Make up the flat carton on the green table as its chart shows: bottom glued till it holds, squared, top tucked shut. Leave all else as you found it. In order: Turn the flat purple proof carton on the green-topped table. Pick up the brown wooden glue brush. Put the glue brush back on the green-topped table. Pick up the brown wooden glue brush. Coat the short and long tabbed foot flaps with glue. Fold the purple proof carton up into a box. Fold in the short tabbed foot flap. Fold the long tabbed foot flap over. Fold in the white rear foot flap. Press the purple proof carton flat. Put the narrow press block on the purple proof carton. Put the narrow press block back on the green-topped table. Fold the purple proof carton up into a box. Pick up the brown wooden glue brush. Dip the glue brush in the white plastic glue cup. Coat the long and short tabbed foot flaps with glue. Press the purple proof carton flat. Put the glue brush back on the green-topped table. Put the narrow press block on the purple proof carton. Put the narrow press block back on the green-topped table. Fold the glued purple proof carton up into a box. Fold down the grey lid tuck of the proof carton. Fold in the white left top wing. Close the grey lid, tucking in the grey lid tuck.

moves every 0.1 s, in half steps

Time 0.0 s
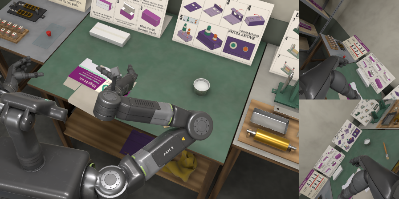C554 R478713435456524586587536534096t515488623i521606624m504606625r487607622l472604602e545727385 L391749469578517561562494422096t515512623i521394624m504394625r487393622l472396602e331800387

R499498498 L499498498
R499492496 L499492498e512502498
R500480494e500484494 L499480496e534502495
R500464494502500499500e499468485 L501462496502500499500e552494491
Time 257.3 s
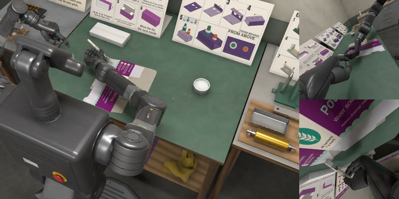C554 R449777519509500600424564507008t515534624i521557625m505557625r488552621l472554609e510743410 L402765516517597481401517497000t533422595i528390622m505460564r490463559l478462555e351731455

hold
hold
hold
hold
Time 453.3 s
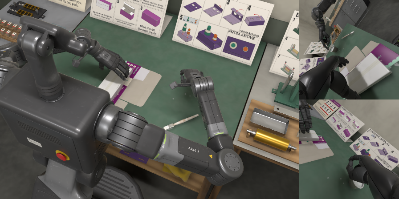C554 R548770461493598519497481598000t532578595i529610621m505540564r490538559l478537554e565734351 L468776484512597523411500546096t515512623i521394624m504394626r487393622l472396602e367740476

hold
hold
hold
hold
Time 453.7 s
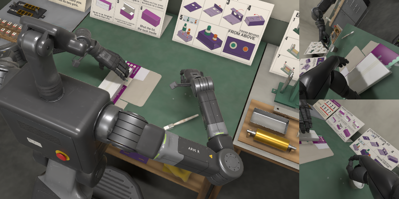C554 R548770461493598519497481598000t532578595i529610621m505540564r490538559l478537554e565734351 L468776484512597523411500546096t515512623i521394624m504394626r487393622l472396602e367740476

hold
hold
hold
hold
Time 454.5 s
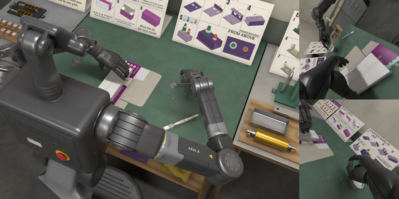C554 R548770461493598519497481598000t532578595i529610621m505540564r490538559l478537554e565734351 L468776484512597523411500546096t515512623i521394624m504394626r487393622l472396602e367740476

hold
hold
hold
hold
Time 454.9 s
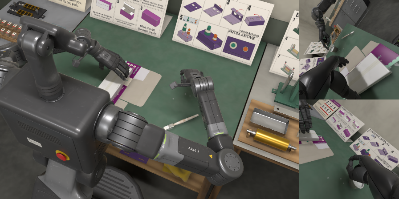C554 R548770461493598519497481598000t532578595i529610621m505540564r490538559l478537554e565734351 L468776484512597523411500546096t515512623i521394624m504394626r487393622l472396602e367740476

hold
hold
hold
hold
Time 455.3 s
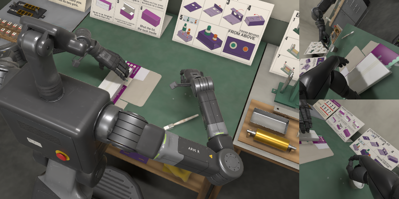C554 R548770461493598519497481598000t532578595i529610621m505540564r490538559l478537554e565734351 L468776484512597523411500546096t515512623i521394624m504394626r487393622l472396602e367740476

hold
hold
hold
hold
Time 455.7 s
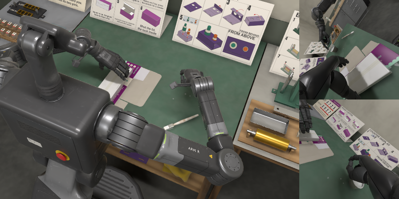C554 R548770461493598519497481598000t532578595i529610621m505540564r490538559l478537554e565734351 L468776484512597523411500546096t515512623i521394624m504394626r487393622l472396602e367740476

hold
hold
hold
hold
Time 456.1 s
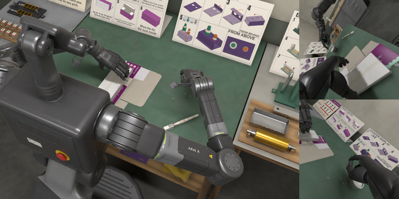C554 R548770461493598519497481598000t532578595i529610621m505540564r490538559l478537554e565734351 L468776484512597523411500546096t515512623i521394624m504394626r487393622l472396602e367740476

hold
hold
hold
hold
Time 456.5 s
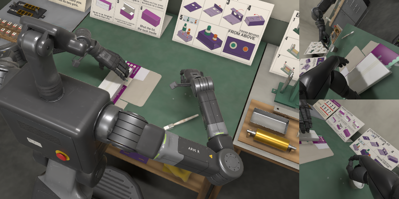C554 R548770461493598519497481598000t532578595i529610621m505540564r490538559l478537554e565734351 L468776484512597523411500546096t515512623i521394624m504394626r487393622l472396602e367740476

hold
hold
hold
hold
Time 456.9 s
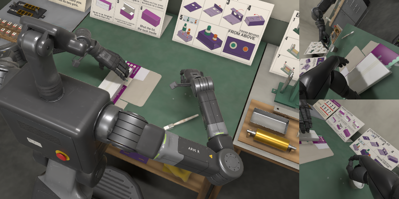C554 R548770461493598519497481598000t532578595i529610621m505540564r490538559l478537554e565734351 L468776484512597523411500546096t515512623i521394624m504394626r487393622l472396602e367740476

hold
hold
hold
hold
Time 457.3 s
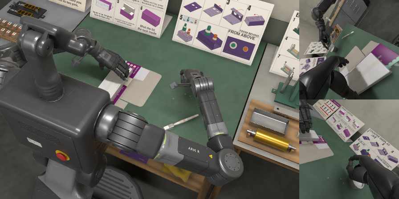C554 R548770461493598519497481598000t532578595i529610621m505540564r490538559l478537554e565734351 L468776484512597523411500546096t515512623i521394624m504394626r487393622l472396602e367740476

hold
hold
hold
hold
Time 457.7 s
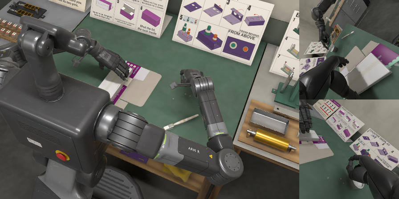C554 R548770461493598519497481598000t532578595i529610621m505540564r490538559l478537554e565734351 L468776484512597523411500546096t515512623i521394624m504394626r487393622l472396602e367740476

hold
hold
hold
hold
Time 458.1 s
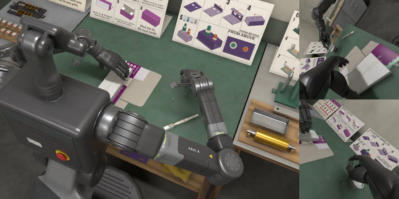C554 R548770461493598519497481598000t532578595i529610621m505540564r490538559l478537554e565734351 L468776484512597523411500546096t515512623i521394624m504394626r487393622l472396602e367740476

hold
hold
hold
hold
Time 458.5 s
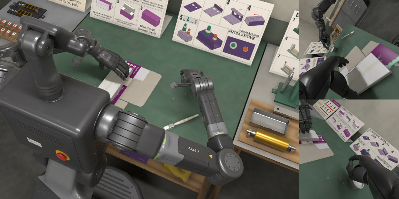C554 R548770461493598519497481598000t532578595i529610621m505540564r490538559l478537554e565734351 L468776484512597523411500546096t515512623i521394624m504394626r487393622l472396602e367740476

hold
hold
hold
hold
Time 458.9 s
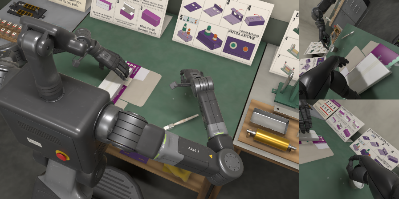C554 R548770461493598519497481598000t532578595i529610621m505540564r490538559l478537554e565734351 L468776484512597523411500546096t515512623i521394624m504394626r487393622l472396602e367740476

hold
hold
hold
hold
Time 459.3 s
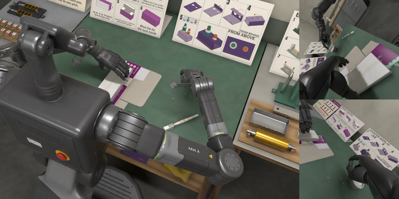C554 R548770461493598519497481598000t532578595i529610621m505540564r490538559l478537554e565734351 L468776484512597523411500546096t515512623i521394624m504394626r487393622l472396602e367740476

hold
hold
hold
hold
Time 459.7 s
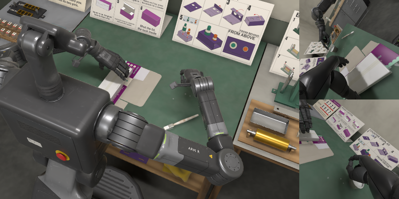C554 R548770461493598519497481598000t532578595i529610621m505540564r490538559l478537554e565734351 L468776484512597523411500546096t515512623i521394624m504394626r487393622l472396602e367740476

hold
hold
hold
hold
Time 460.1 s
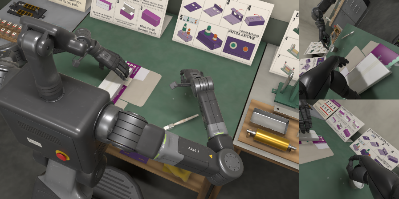C554 R548770461493598519497481598000t532578595i529610621m505540564r490538559l478537554e565734351 L468776484512597523411500546096t515512623i521394624m504394626r487393622l472396602e367740476

hold
hold
hold
hold
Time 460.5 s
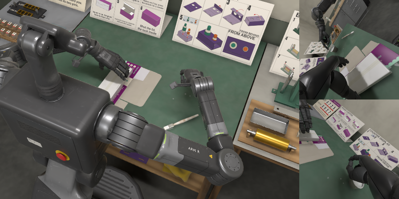C554 R548770461493598519497481598000t532578595i529610621m505540564r490538559l478537554e565734351 L468776484512597523411500546096t515512623i521394624m504394626r487393622l472396602e367740476

hold
hold
hold
hold
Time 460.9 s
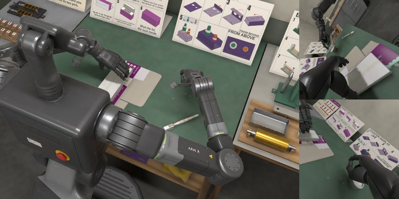C554 R548770461493598519497481598000t532578595i529610621m505540564r490538559l478537554e565734351 L468776484512597523411500546096t515512623i521394624m504394626r487393622l472396602e367740476

hold
hold
hold
hold
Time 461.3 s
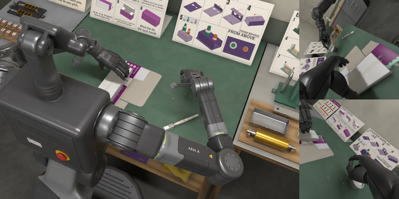C554 R548770461493598519497481598000t532578595i529610621m505540564r490538559l478537554e565734351 L468776484512597523411500546096t515512623i521394624m504394626r487393622l472396602e367740476

hold
hold
hold
hold
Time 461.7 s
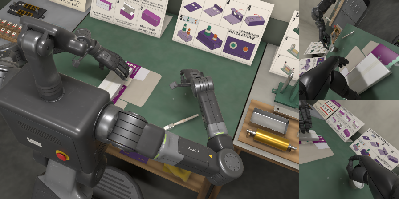C554 R548770461493598519497481598000t532578595i529610621m505540564r490538559l478537554e565734351 L468776484512597523411500546096t515512623i521394624m504394626r487393622l472396602e367740476

hold
hold
hold
hold
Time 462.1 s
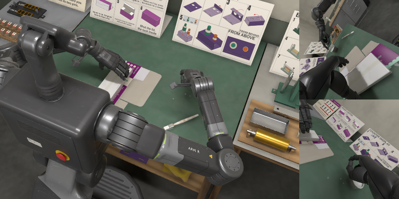C554 R548770461493598519497481598000t532578595i529610621m505540564r490538559l478537554e565734351 L468776484512597523411500546096t515512623i521394624m504394626r487393622l472396602e367740476

hold
hold
hold
hold
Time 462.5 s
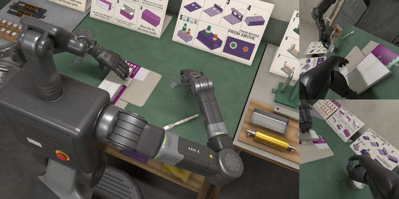C554 R548770461493598519497481598000t532578595i529610621m505540564r490538559l478537554e565734351 L468776484512597523411500546096t515512623i521394624m504394626r487393622l472396602e367740476

hold
hold
hold
hold
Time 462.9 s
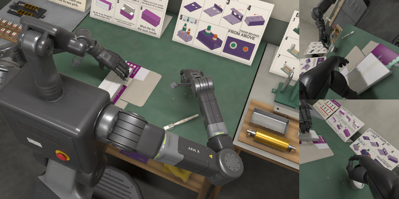C554 R548770461493598519497481598000t532578595i529610621m505540564r490538559l478537554e565734351 L468776484512597523411500546096t515512623i521394624m504394626r487393622l472396602e367740476

hold
hold
hold
hold
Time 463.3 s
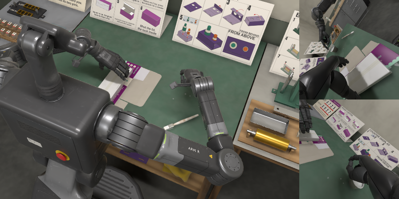C554 R548770461493598519497481598000t532578595i529610621m505540564r490538559l478537554e565734351 L468776484512597523411500546096t515512623i521394624m504394626r487393622l472396602e367740476

hold
hold
hold
hold
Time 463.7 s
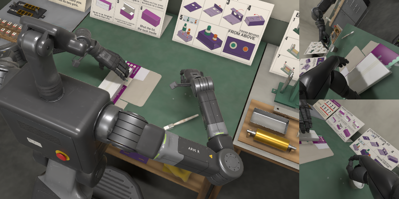C554 R548770461493598519497481598000t532578595i529610621m505540564r490538559l478537554e565734351 L468776484512597523411500546096t515512623i521394624m504394626r487393622l472396602e367740476

hold
hold
hold
hold
